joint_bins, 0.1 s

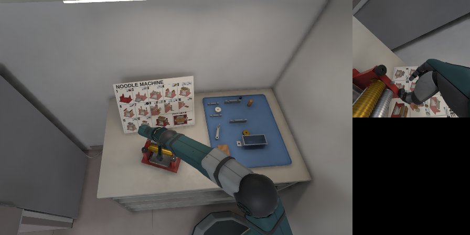R joints -8 31 94 4 -29, 731 93 175, 33 -25 -91, 84 52 16, 24, tips 15 20 124, 15 74 126, 6 43 74. Torso joints 567. Base. Camera 306 237 1012, 43 -31 -85, -58 -81 0

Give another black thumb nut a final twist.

128 131 128 125 110 64 128 128 128 128 128 128 128 128 128 128 128 128 128
